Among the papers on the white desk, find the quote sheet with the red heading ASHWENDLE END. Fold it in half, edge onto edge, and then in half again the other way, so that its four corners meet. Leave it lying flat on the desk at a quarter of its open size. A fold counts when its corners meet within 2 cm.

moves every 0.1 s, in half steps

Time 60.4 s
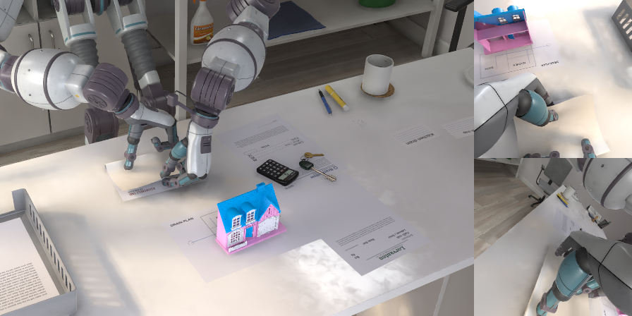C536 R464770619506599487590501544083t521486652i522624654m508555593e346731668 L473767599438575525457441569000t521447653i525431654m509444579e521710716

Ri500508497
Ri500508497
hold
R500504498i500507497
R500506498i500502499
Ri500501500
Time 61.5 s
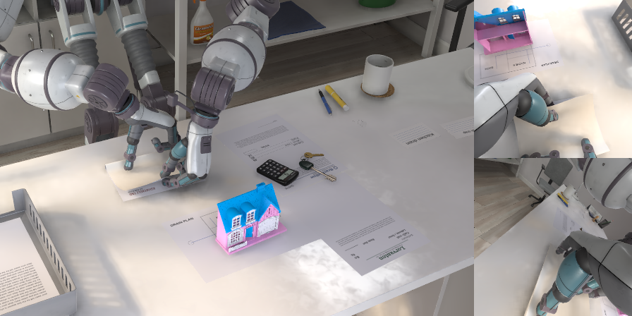C536 R464770619505599487590501544086t522485651i522630652m508555593e346731668 L473767599438575525457441569000t521447653i525431654m509444579e521710716

Ri500499500 L500502500t501495498i500505498m500500502
Rt500502500 L500500500t500508500i499496500m500501504
R500504500 L500498500t500516500i498490500m500501512
Ri500499501 L500496500t501517500i499488501m500501507
L500494500i498488501
Rt501503500i501498501 L505496497t500505500i498489501m500500503
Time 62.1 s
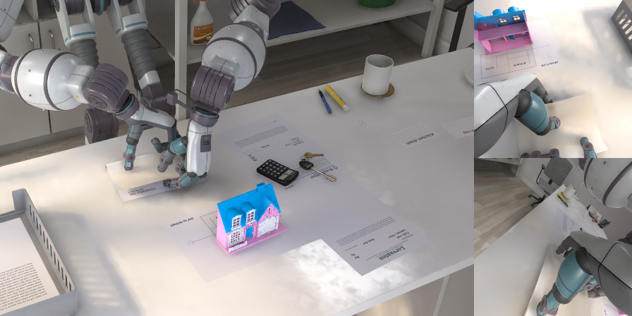C536 R464770619505599487590501544086t521486651i521631652m508555593e346731668 L473766599438575526457441569009t521463653i524424654m509445588e522710716

Rt501504501 L518492491i499490501
Rt501505501i501498501 L535484488i499492501
Rt501504501 L552474494498496500500i499494501m500500502
R500504500 L564466504494492497500i500502500
Ri500497501 L574462516491488496500i500505500
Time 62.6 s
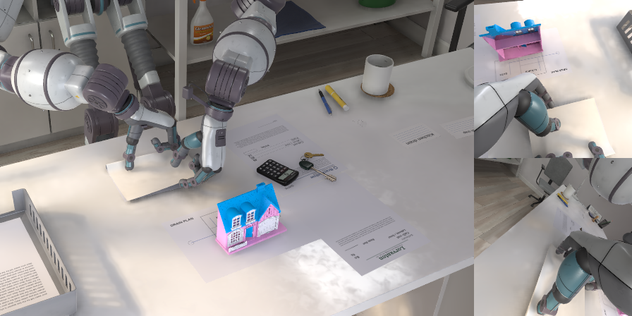C536 R464770619506599487590501544083t521489651i522630653m508555593e346731668 L483761598439576522455443568014t521465653i522414655m509446592e526707718

Rt501503501 L579460521489486496500e574496549
L581458524489486496500
L573458520491488496500
L544478515
L515494505498498500500
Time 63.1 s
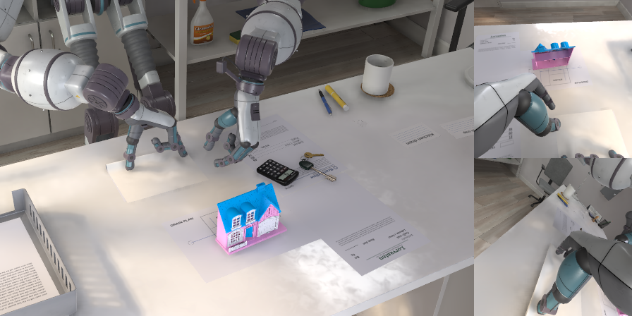C536 R465770619506599487590501544082t522489651i522629653m508555593e346731668 L502751603440579509445451568012t521465653i523419655m509446592e542706729

L500502498
R498504500t501503501
L500500498
hold
Ri500498500
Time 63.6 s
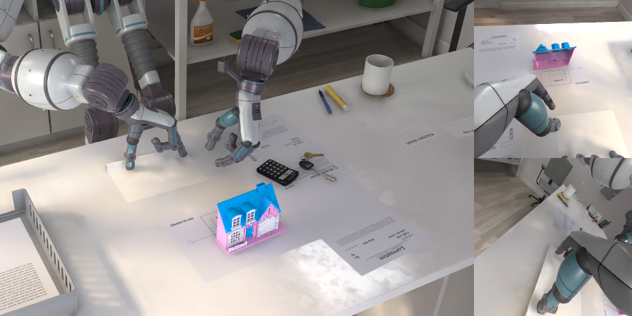C536 R465770619505599487590501545082t522489652i522629653m508555593e346731668 L502751602440579508445451568012t521465653i523419655m509446592e542706729

R500506500
hold
Ri501498500
Rt502502500i501497501
Ri501495501
Ri501493502
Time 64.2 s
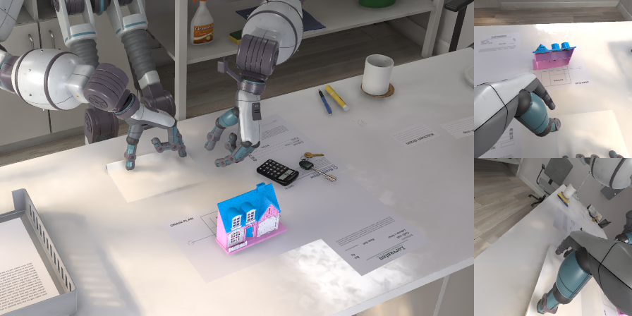C536 R465770619505599487590501545081t522490652i522628653m508555593e346731668 L502751602440579508445451568012t521465653i523419655m509446592e542706729

Ri500492503
Ri500491503
Ri500490503
Ri501491502
R498506498i501491502
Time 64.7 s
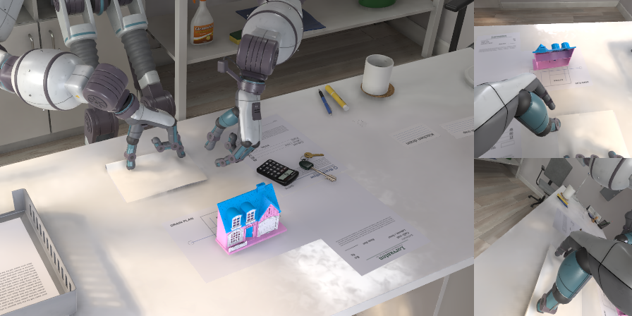C536 R465770619506599487589500545077t523491652i522623655m508555593e346731668 L502751602440579508445451568012t521465653i523419655m509446592e542706729

hold
Rt500501500
Ri501494501
Rt499501500i501495501
hold
hold
hold
Rt499500500
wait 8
Ri501497501
hold
hold
hold
hold
Ri501498500
hold
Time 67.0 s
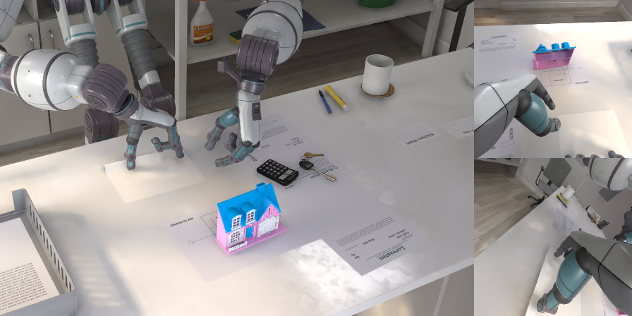C536 R465770619507599488590500544075t522491652i522620655m508555593e346731668 L502751602440579508445451568012t521465653i523419655m509446592e542706729

Ri501499500
hold
Ri501498501
Ri501497501
hold
Rt501500500
hold
hold
Rt502500500
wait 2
R499508504500510502500t502500500 L506498520t500504500i499497500
R498508510500526502500e478502508 L516496554t500507500i499493500
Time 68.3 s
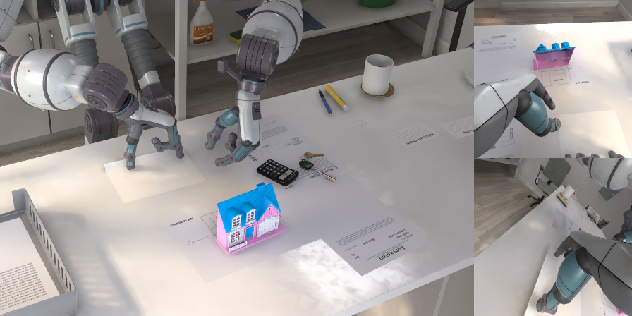C536 R465770619506599488591499542076t523491652i523620655m508555593e345731668 L503751604440580508445451568013t521465653i523418655m509446592e544707731

R499508514499534504500t502500500 L524492578498500500500t500508500i499492500
R501508515499538504500t502500500 L525492582496500499500
R500510512499538504500t500498501 L523492580e555508574
R500510510500538502500t497496501i499499500 L521494579498500500500e551504573
R500510510500538502500i499499500 L523492580498502500500e547504574
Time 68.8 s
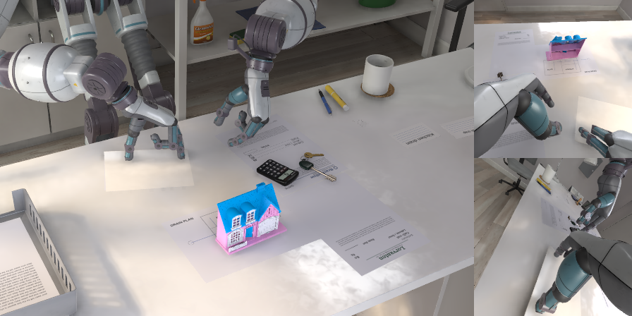C536 R464770622502599487599499511077t524489652i523619656m508555593e339733673 L508748625441581505444455569024t521473653i522411655m509445592e558711751

R499510514499540504500t498497500 L523494580498502500500e542504575
R499510514499540504500i499500500 L519494579
R500510512499538504500 L513494578498500500500
R498510510499538504500 L502496576
R498510510499538504500 L490500575498502498500
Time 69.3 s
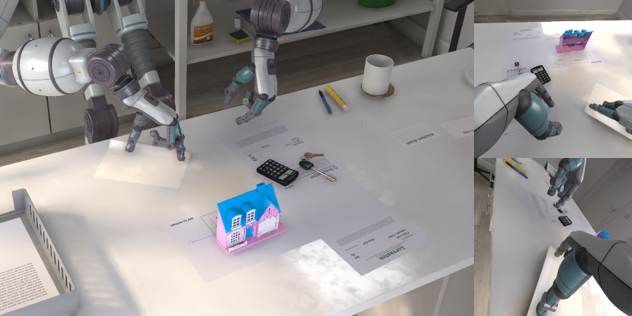C536 R464770626498599487597499476081t521486652i522620655m508555593e337738678 L512746646442582503443457570024t521473653i522411655m509446592e568712771

R500510512501540504500 L478502573
R498510512501540504500 L466504571498500500500e516502552
R498510512499538504500 L458506569498500500500e515502550
R498512512501538506500 L454504569498502500500e510504545
R498512512501538506500 L452506568498502500500e506508542
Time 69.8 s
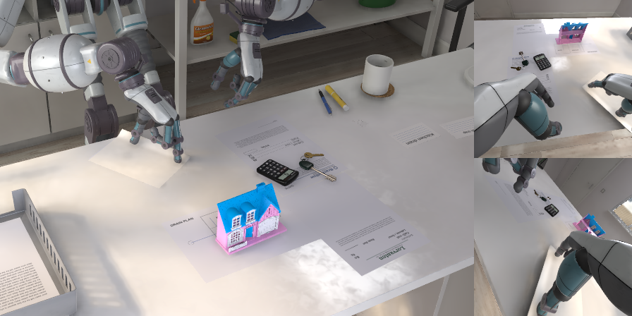C536 R464769629494599489584499445081t521486652i521622655m508555593e340745683 L503747666444583500442461572024t521473653i522411655m509445592e572713785

R498512512501540504500i501496501 L452506568498500500500e506508542
R498512512501540504500 L454508569498500500500e505508540
R497512514503538505500 L454506569498502498500e503506537
R497512514503538505500 L464506550
R498512512503540505500i500494501 L484500521500500500500
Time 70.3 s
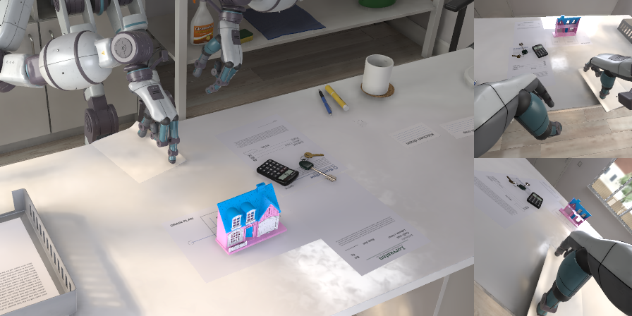C536 R464769633491599492560499420081t521487652i522622655m508555593e348752688 L491748683445584498442464573024t521473653i522411655m509446592e573715795

R498512510503530505500
hold
Ri501493502
R496512501503502505500
Rt501500500i501492502
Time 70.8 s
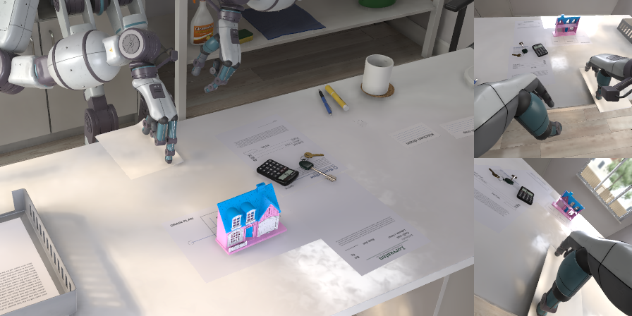C536 R464769634489599493549499413081t521486652i522622655m508555593e352754690 L491748684445584498442463573024t521473653i522411655m509446592e573715796

Rt501501500
R498512500i500492502 L500502498
Rt501502500i500492502
Rt501502500 L498502498
Rt501502500
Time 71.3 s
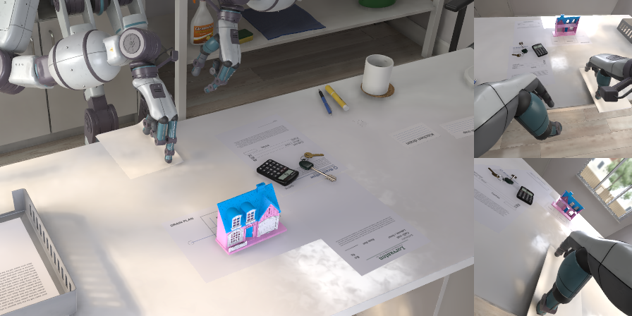C536 R464769634489599492549499413079t522488651i522621655m508555593e352754690 L490749684445584498442463573024t521473653i522411655m509446592e573715795

Rt501504500 L500502498
Ri500494501 L500502498
Rt500503501
Rt500502501i501495501
Ri501495501
hold
Rt499500500i500495501
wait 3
Ri501495501
hold
hold
Ri501494501
Rt499500500
Ri501493502
